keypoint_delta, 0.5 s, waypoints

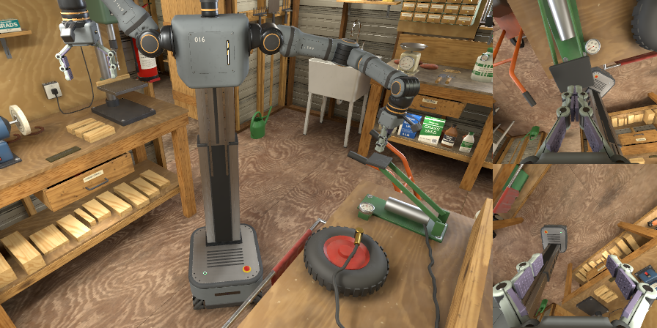R -429 260 867, 0 100 0, -99 0 -11, 106. L 476 551 989, -8 99 11, -81 0 -59, 0. Camera 814, 0 53 85, 100 1 0

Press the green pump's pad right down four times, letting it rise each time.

R501500500504500499495500498 L495554503494499507493499507
